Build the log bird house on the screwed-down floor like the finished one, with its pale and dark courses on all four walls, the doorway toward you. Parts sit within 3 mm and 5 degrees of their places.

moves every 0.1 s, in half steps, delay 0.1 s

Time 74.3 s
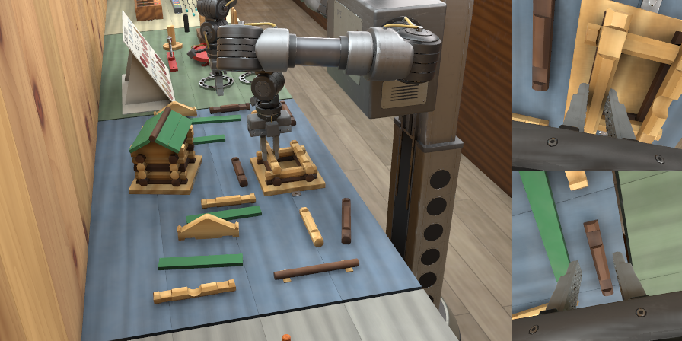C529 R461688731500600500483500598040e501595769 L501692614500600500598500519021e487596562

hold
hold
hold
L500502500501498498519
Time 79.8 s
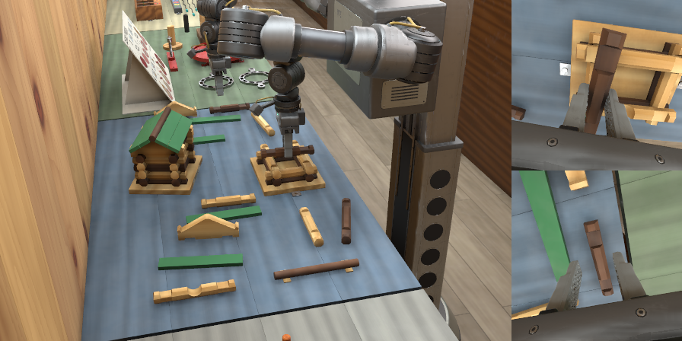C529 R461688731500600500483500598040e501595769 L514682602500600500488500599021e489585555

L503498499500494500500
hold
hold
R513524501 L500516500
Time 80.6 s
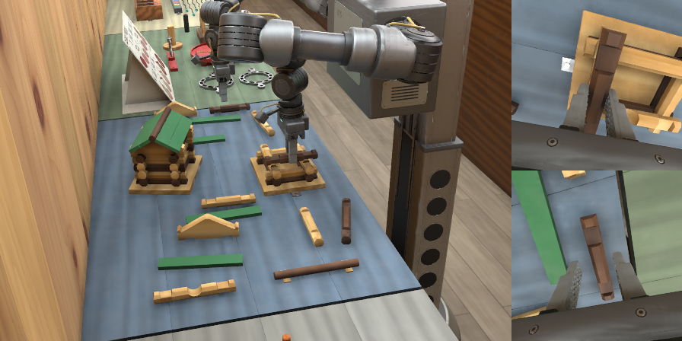C529 R464695731500600500482500598040e502599770 L515687602500600500480500598021e488589556

R516544503 L500520500
R506522501 L500512500
L500504500
hold
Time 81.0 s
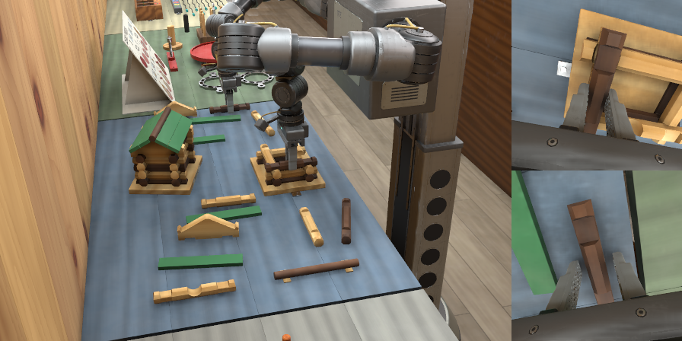C529 R469705732500600500483500598040e504605771 L515692602500600500480500598021e487594556

hold
R500500500499502502460 L500500500500502500519
hold
R500500500500500500500
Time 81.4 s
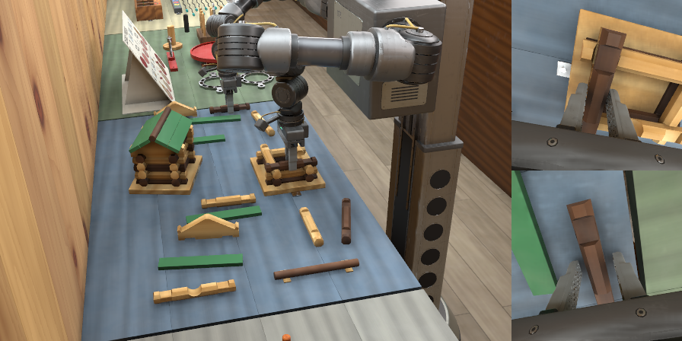C529 R468705732500600500483500599040e504605771 L515692602500600500481500598032e487594556

hold
hold
hold
R501490498 L501490498
R501470498 L501472498
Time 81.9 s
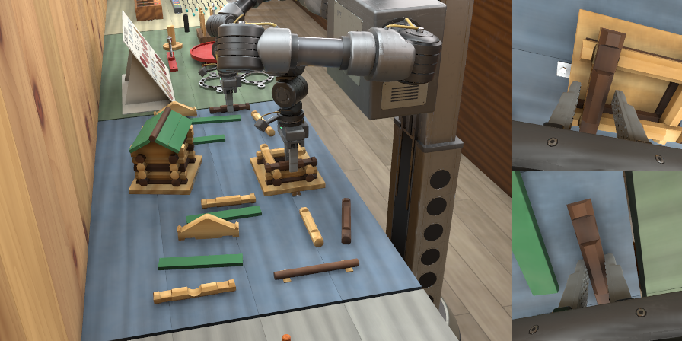C529 R468705732500600500483500599021e504605771 L515692602500600500481500598040e487594556

R500446489 L492456483
R502424475 L478448460
R505428443 L460458428
R508448403 L445478401
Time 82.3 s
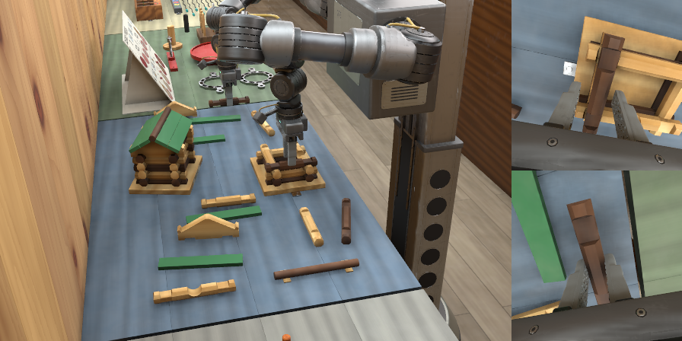C529 R469696731499600500483500599021e505602772 L514685599500600500481500598040e489587551

R513474377e419476436 L437498385e545496360
R516486365e409478420 L431506380e553502366
R523490368498498499500e411480410 L433508380e559504377
R533490370e413484400 L436508384e562508390
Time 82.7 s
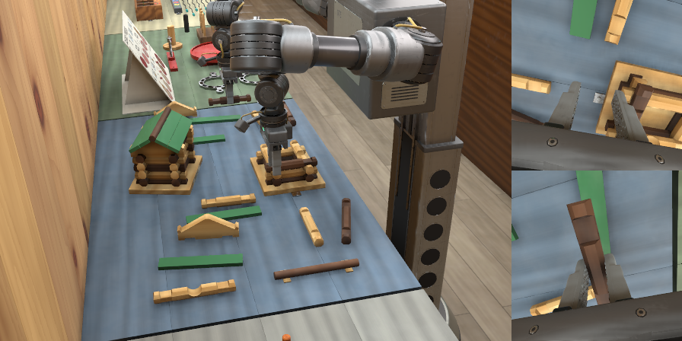C529 R470689710500600501483499599021e492597761 L502683579500600500481500598040e497585525

R540488371 L436506384e561506407
R543486373 L434506383
R548488372e427468363 L433506380
R553488375e436462347 L433504380
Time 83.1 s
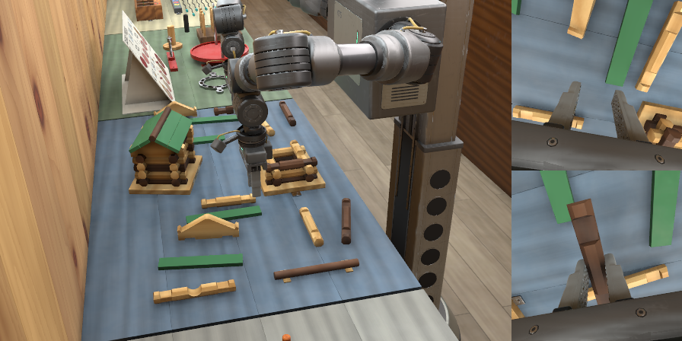C529 R476687688499600500482500598021e476594740 L491684559500600500481500598040e509586506

R558488379e449468344 L434506383
R563488383500498500500e462482343 L434506383
R568490386e475486338 L434506383
R571490389e489488338 L435504386
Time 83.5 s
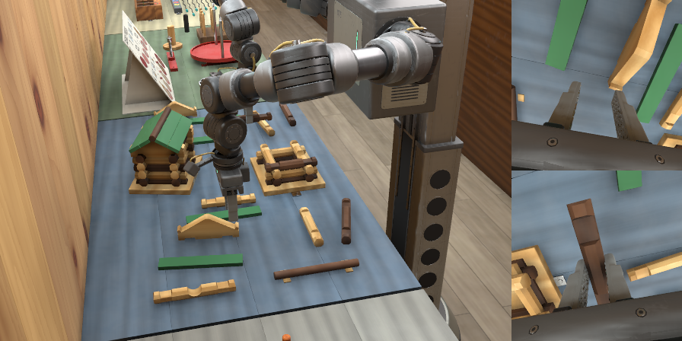C529 R488685661499600500482500598021e465589710 L476685533501600500481500598040e516588497

R574490393e502488341 L433504385
R575488400e515490353 L433504385e488520503
R566492415e521492378 L434506388e478530510
R553494436e519494408 L439506392
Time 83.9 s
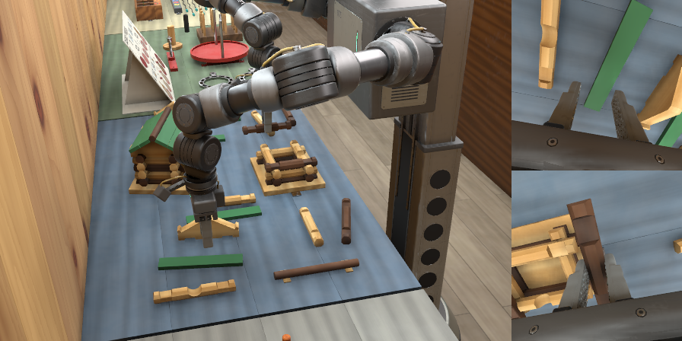C529 R500683643499600500481500598021e465586679 L465686514500600500481500598040e517590497

R533496460e514496445 L445504408
R516498483e506498476 L456502432e461530533
Re502498495 L471502461e472528525
hold
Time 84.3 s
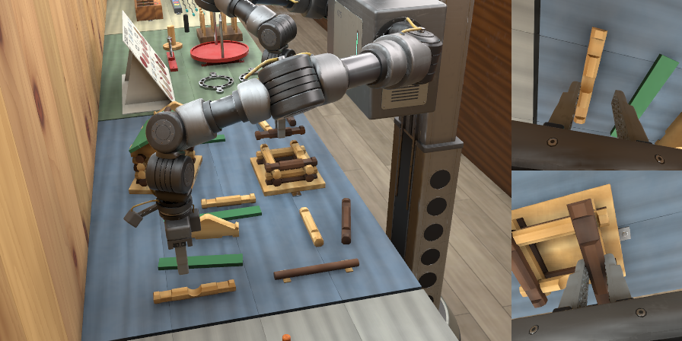C529 R509682631499600500481500598021e468585665 L453687492500600501481499598040e510596502

hold
L500500500
hold
hold
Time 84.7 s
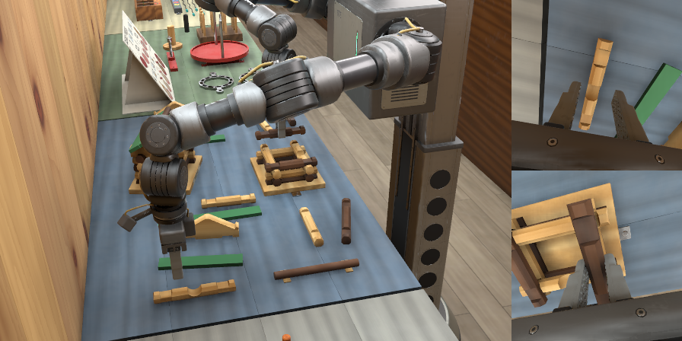C529 R509682631499600500481500598021e468585665 L451687490500600500481500598040e509598504

hold
hold
R500518500500498500500 L501524503
R501536503 L503552503
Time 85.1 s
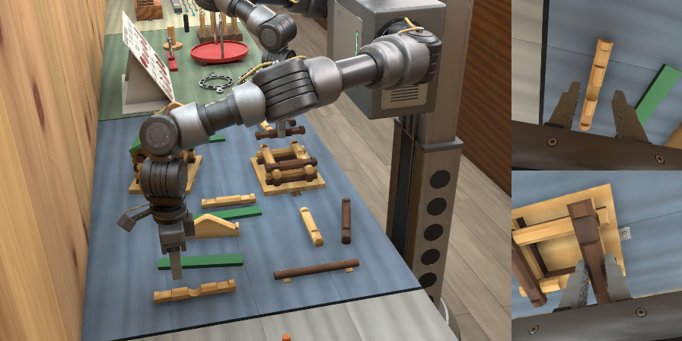C529 R509682631499600500481500598021e468585665 L451687490500600500481500598040e508598504

R499544502 L503574503
R498540499 L502576501
R500530500 L502562501
R502522501 L503542499
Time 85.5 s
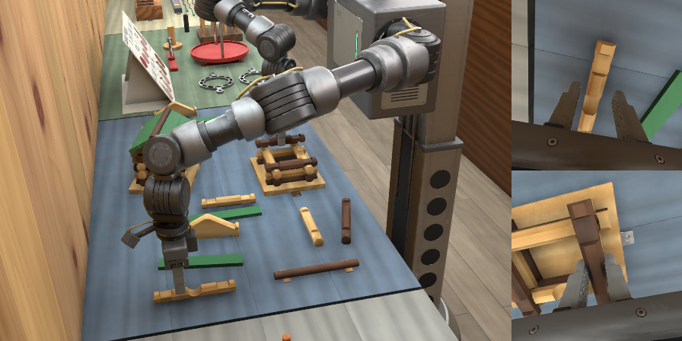C529 R509688631500600500480500598021e467593664 L451697490500600500481500598040e507606505

L500520500
hold
hold
hold
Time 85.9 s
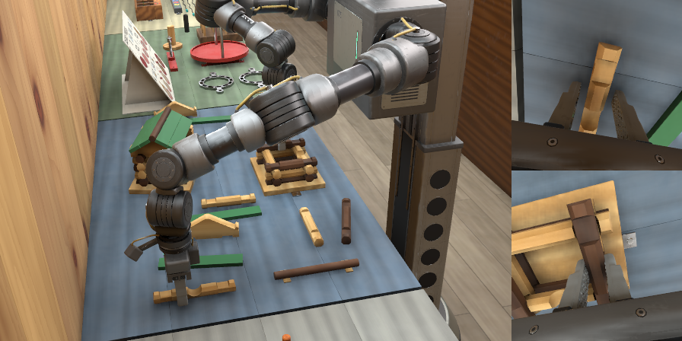C529 R509692631499600500480500598021e467596664 L452705490500600500481500598040e507610506

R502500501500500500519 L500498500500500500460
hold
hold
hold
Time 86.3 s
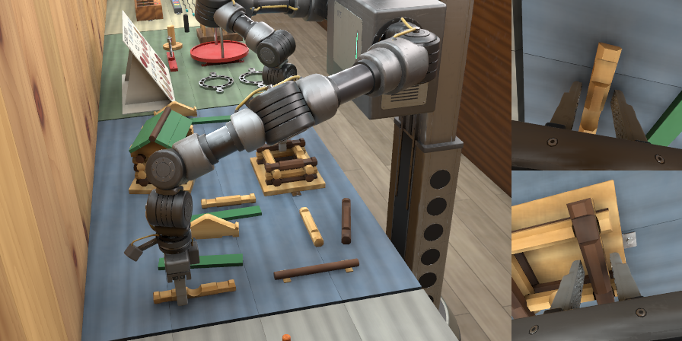C529 R509692631499600500480500598039e467596663 L452705490500600500481500598030e507610506

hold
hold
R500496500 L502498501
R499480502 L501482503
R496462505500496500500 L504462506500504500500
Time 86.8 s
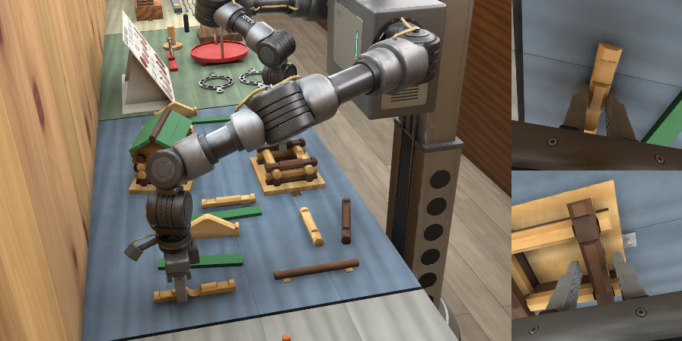C529 R509692631499600500480500598040e467595663 L452705490500600500481500598021e507610506

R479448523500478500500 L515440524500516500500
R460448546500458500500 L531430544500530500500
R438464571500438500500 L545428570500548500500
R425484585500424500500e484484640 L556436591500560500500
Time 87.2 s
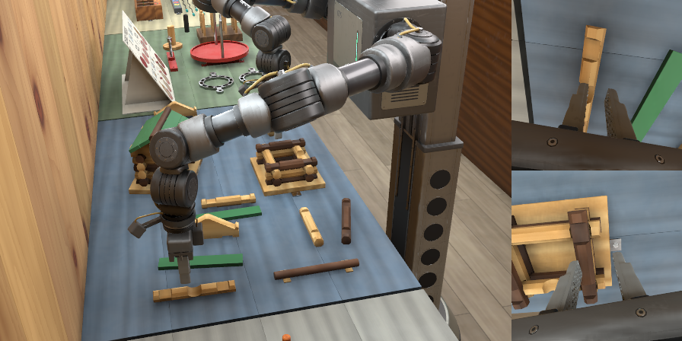C529 R504682636499600500463500593040e466587671 L455694496500600500494500600018e511601501

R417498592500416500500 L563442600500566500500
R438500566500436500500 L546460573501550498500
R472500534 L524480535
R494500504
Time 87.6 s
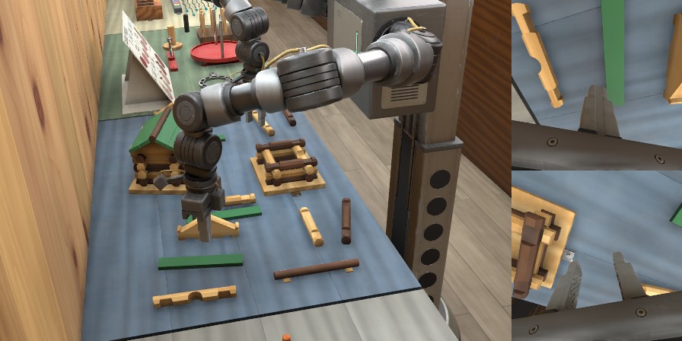C529 R491681652500600499425501567040e464586698 L465684512499600499530501595000e519590494

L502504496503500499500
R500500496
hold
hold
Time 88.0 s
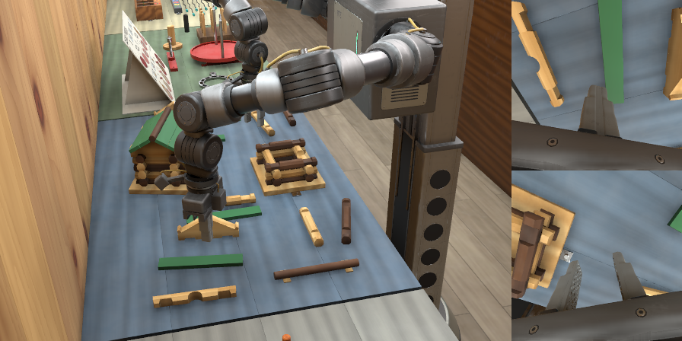C529 R491681651500600500425500566040e464586699 L465684511500600500531500595000e519590494

R491502511500490500500 L492500488500492500540
R479504523500478500500 L482504466500482500540
R462508540500462500500 L469510442500470500540
R449510556500450500500 L460512428498460499540
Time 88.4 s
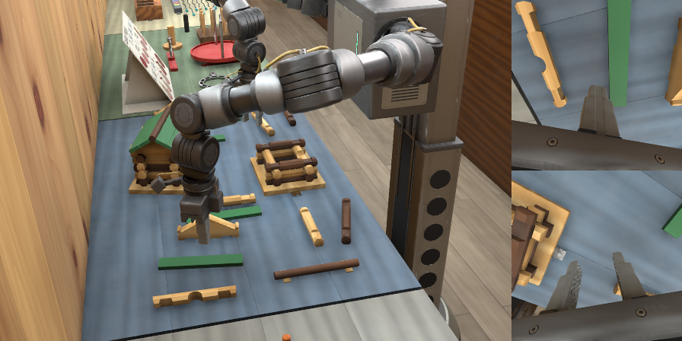C529 R489682654500600500419500559040e464587702 L463684508500600500524500597005e519590495

R440512567500440500500 L453512418498454499530
R436514575500434500500 L451510417498454499500
R434514576500430500500e527510593 L458508427499460502500
R434514576500430500500e529506583 L471506448499472502500
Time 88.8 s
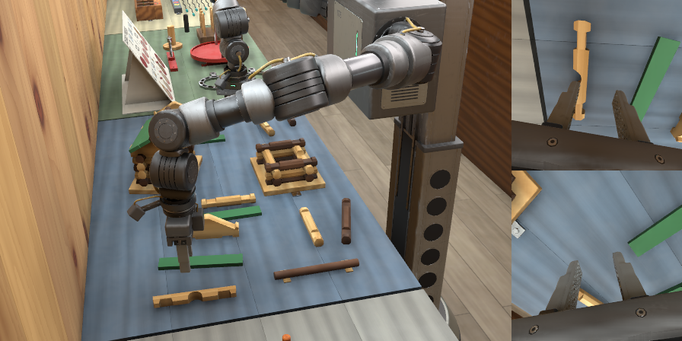C529 R477684667500600500403500522040e467590719 L455687492501600500495500600042e513595499

R435512572501432503500 L484504471499484502500
R442512566501436503500 L494500489
R454510554500448500500
R465506539500464500500
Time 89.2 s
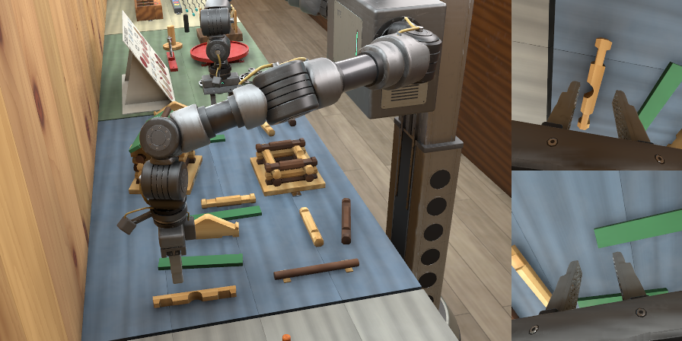C529 R465687681500600500402500479040e472592734 L452687487500600500485500599042e509599504

R480502522500480500500
R492500508
hold
L500500500
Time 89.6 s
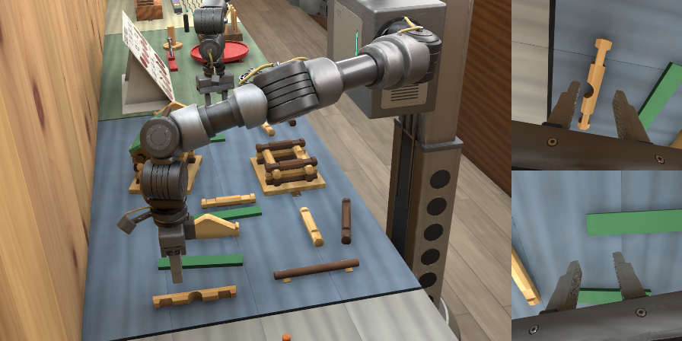C529 R462687685500600500406500467040e475592738 L452687487500600500485500599042e509599504

hold
L500514500
L501540498
L503564497
L503576497
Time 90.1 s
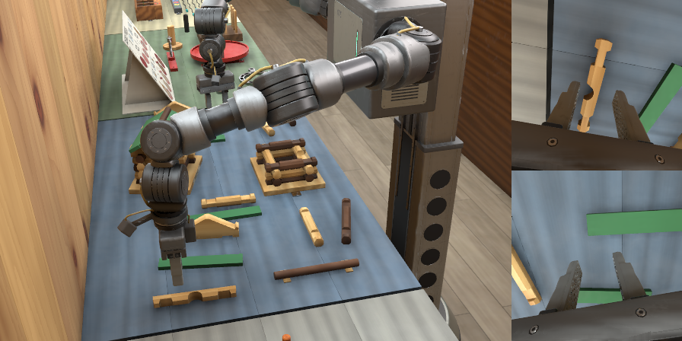C529 R462687685500600500406500467040e475592738 L452690487500600500485500599042e508601504

L503570499
L500554500
L500532500
hold
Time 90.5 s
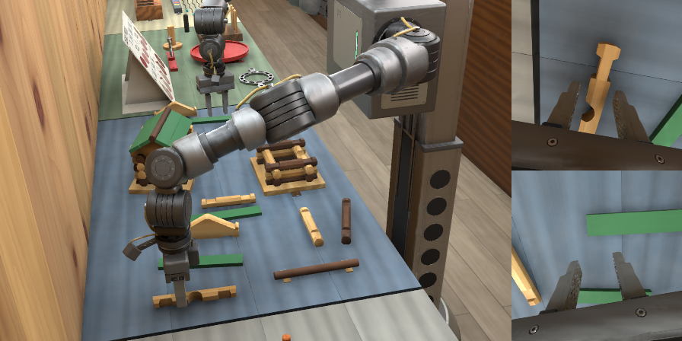C529 R462687685500600500406500467040e474592738 L452703487500600500485500599042e507610506

hold
hold
L500500500500500500460
L500500500500500500460
L502500501500500500460
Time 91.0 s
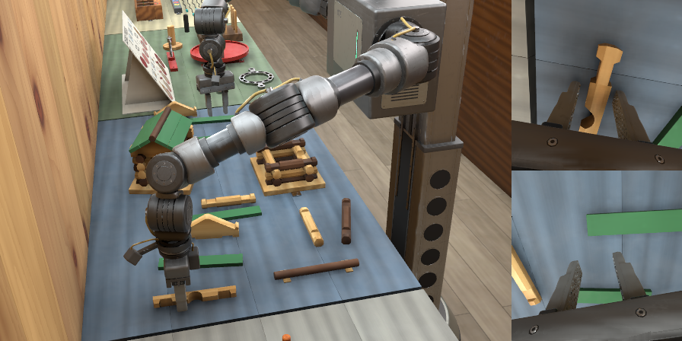C529 R462687685500600500406500467040e474592738 L452705487500600500485500599042e507611506

L502500501500500500466
hold
hold
R500498500 L500496500
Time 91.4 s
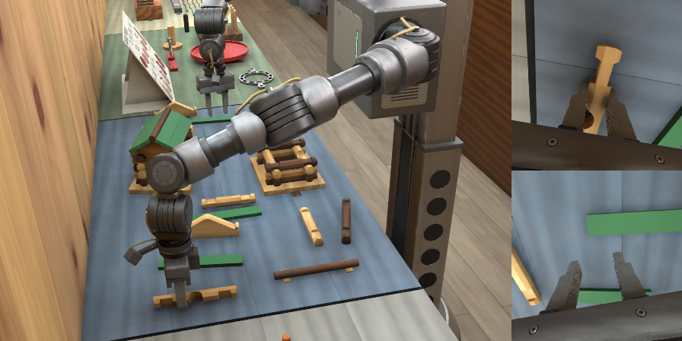C529 R462687685500600500406500467040e474592738 L452705487500600500485500599022e507611506

R500488500 L499478502
R501478498 L501456507
R503468499502500501500 L511432529500502500500
R503468499 L522420554500504500500
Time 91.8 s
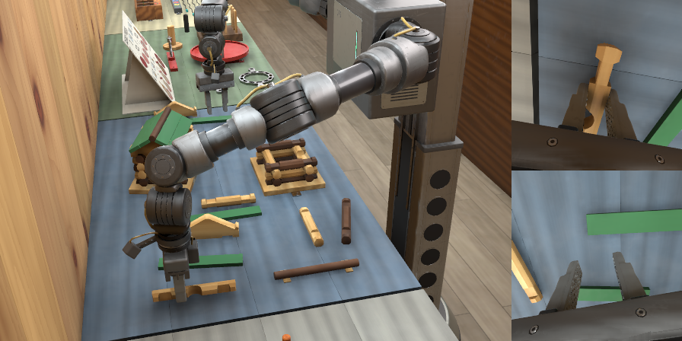C529 R462685684500600500406500467040e475591738 L452700488500600500485500599022e507608505

R501478498 L532414582500506500500
L538416602501508498500
L540418612501508498500
R499500502 L540420616501510498500e516432498
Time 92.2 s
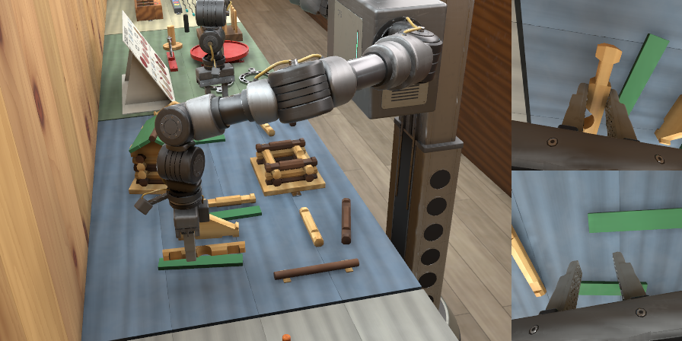C529 R462681684500600500406500467040e475588738 L458684503499600499489500599022e515596497

L543420615501508498500e509426510
L543422615501508498500e504420521
L542424608501508498500e502426525
L539432600501508498500e498434530
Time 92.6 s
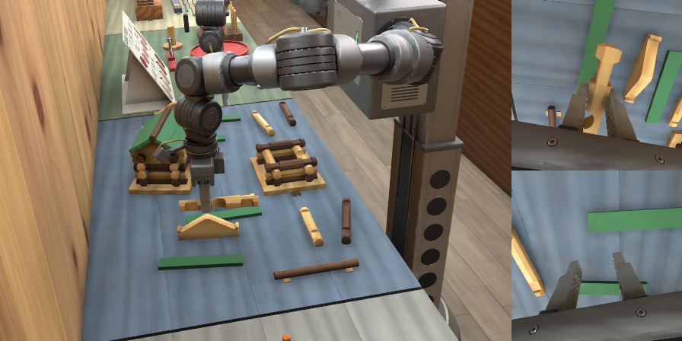C529 R462681684500600500406500467040e475588738 L466669525499600499495501600022e518582498

L532444582e496444529
L522460560501504498500e497452527
L511478533e498468519
L505492513
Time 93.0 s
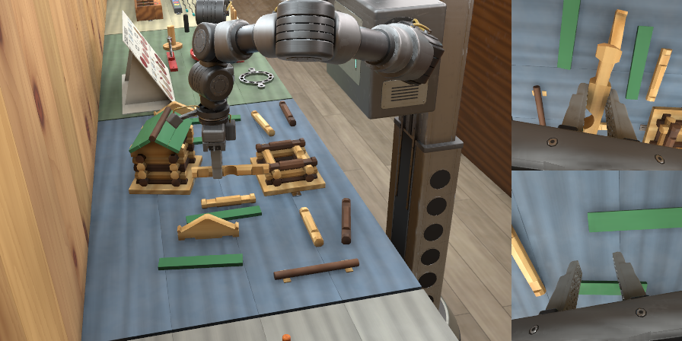C529 R462681684500600500406500467040e475588738 L472659539500600499498501600022e517571503

hold
hold
hold
B496500500
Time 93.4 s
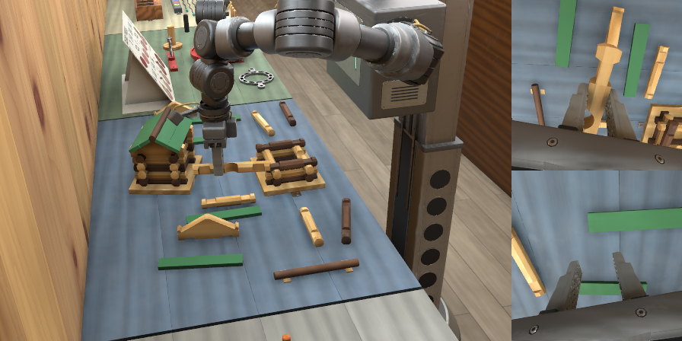C529 R462681684500600500406500467040e475588738 L472659540500600499499501600022e517569504

B485500500
B470500500
R508496501499500502500 B456500500
B446500500
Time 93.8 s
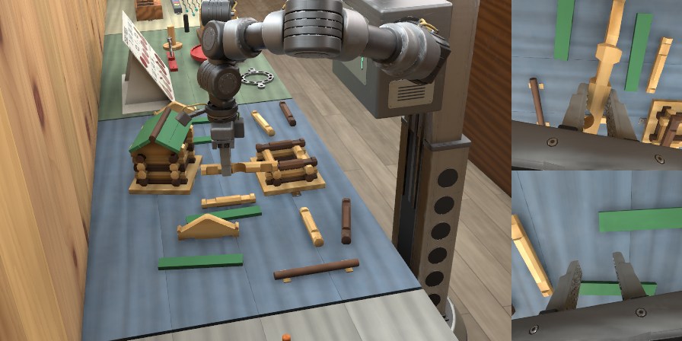C529 R469682686501600501406501467040e481588739 L479659541501600500499500600022e523569505

B442500501
B444500501
B452500500
B465500500
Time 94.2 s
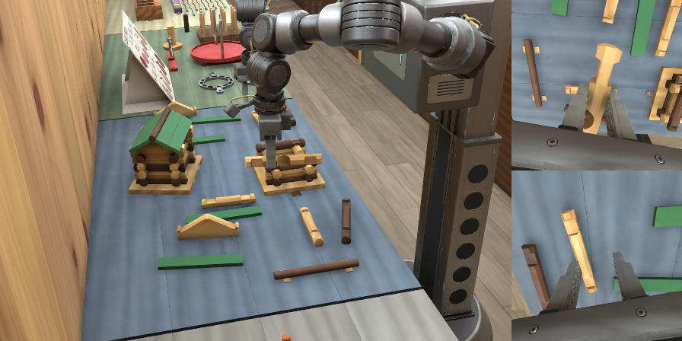C529 R493681690499600500406499467040e503589744 L504658546500600499498501600022e546569510

L494504499501500498500 B481500500
hold
hold
hold
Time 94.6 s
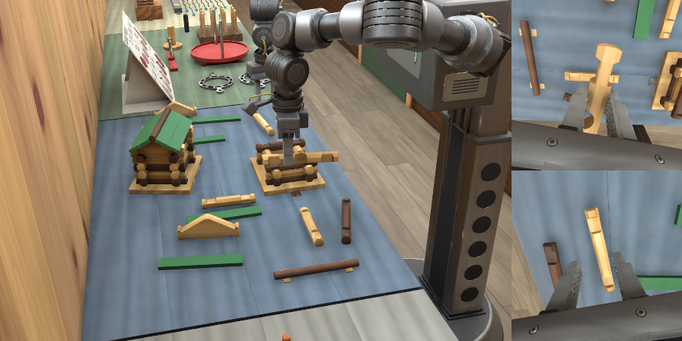C529 R500681692499600500406499467040e513589746 L511658547500600500498500600022e555569511

hold
hold
hold
hold
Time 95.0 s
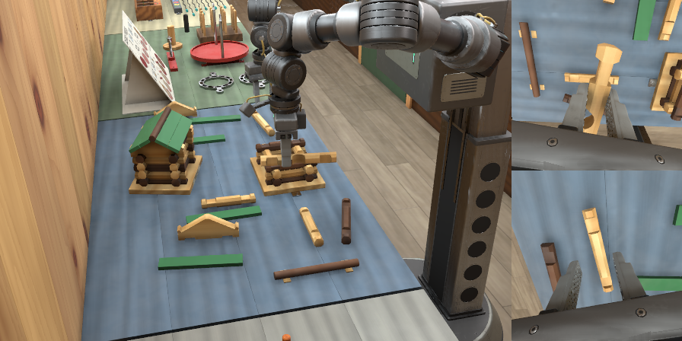C529 R499681691500600500406500467040e513589745 L510659547500600500498500600022e555569511

hold
R497516501
R499528502
R499534502
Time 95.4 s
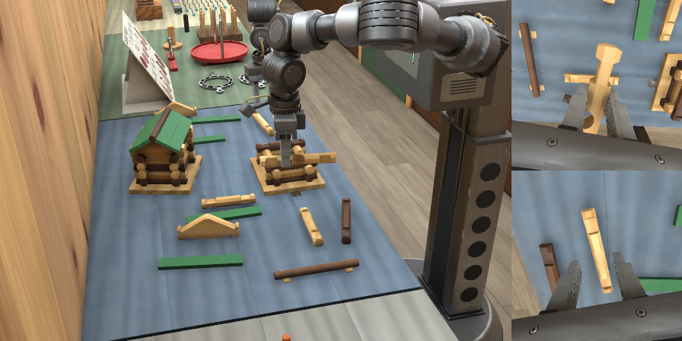C529 R499683692500600500406500467040e513589745 L510659547500600500498500600022e555569511

R497528501
R498516499
hold
hold
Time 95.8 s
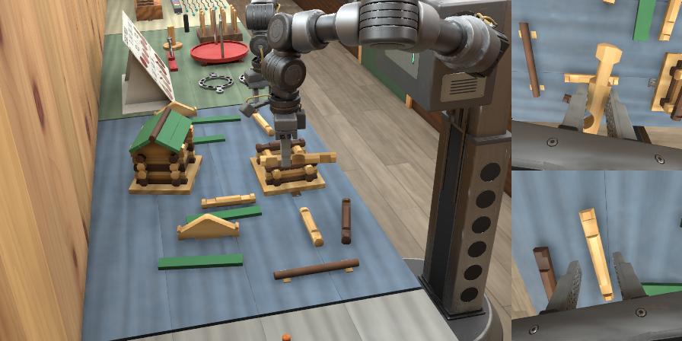C529 R499688692500600500406500467040e512593745 L510659547500600500498500600022e555569511

R502500501
hold
hold
R497524512
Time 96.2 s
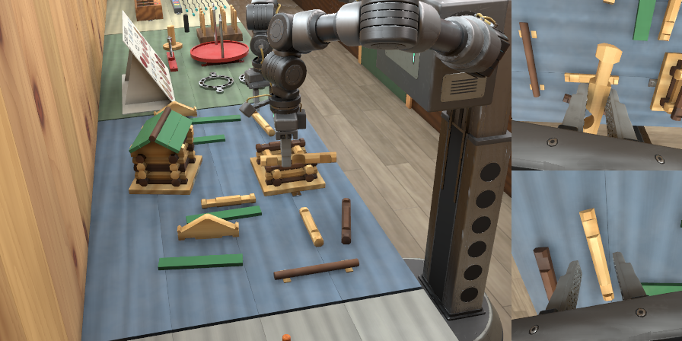C529 R499688692500600500406500467040e512593745 L510659547500600500498500600022e555569511

R494550524499500497500
R492572534
R489576535
R493564525
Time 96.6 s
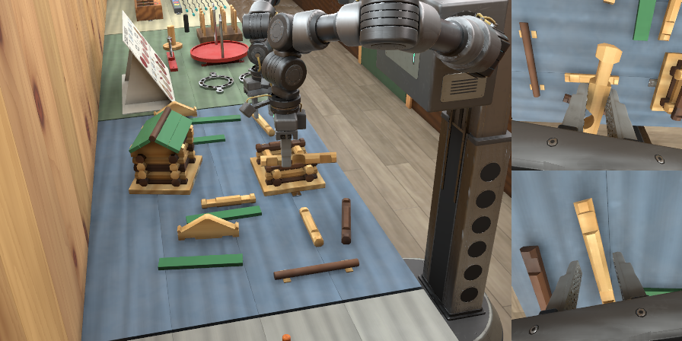C529 R498697696501600500406501467040e512598747 L510659547500600500498500600022e555569511

R496544514
R500520504
hold
R500500500
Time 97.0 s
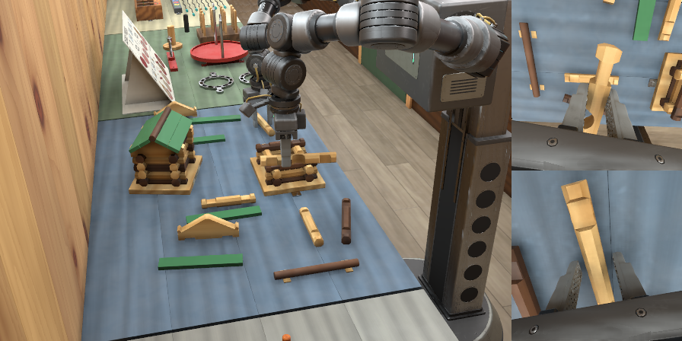C529 R497705699501600500406501467040e513605748 L510659547500600500498500600022e555569511

hold
hold
R500500500500500500460
hold
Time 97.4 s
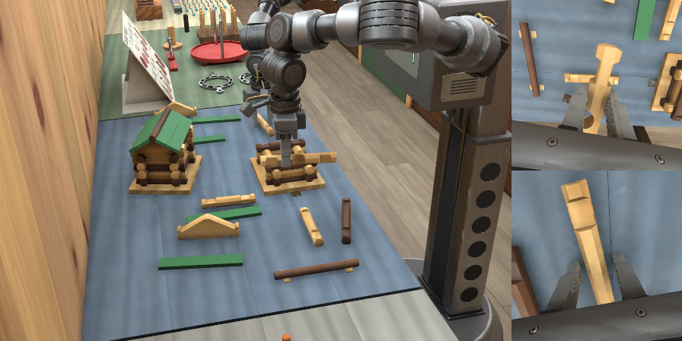C529 R497705699501600500406501467040e513605748 L510659547500600500498500600022e555569511

hold
hold
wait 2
R500490500
R501472498
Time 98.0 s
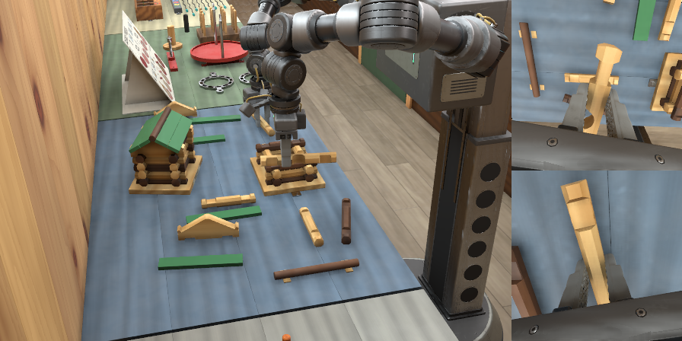C529 R497705699501600500406501467021e513605748 L510659547500600500498500600022e555569511

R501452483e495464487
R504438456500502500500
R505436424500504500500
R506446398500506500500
